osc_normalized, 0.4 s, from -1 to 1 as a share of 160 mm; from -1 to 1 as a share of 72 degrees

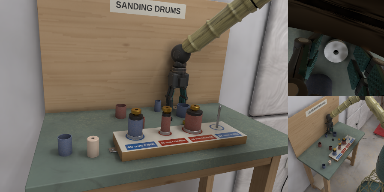R 774 -521 887, -1 0 -100, -40 -92 0, 54. Camera 198 245 1180, 69 -67 -27, -68 -73 5

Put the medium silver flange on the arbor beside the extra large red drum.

[-0.001, -0.002, -0.036, 0.000, 0.000, 0.000, 0.04]
